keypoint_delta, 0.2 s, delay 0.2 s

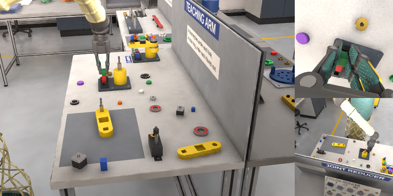R -221 587 1421, 0 100 0, 99 0 15, 19. Base. Camera 652, -1 47 88, 100 2 0

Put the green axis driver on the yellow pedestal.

R499509499506499500493499498 B500500500
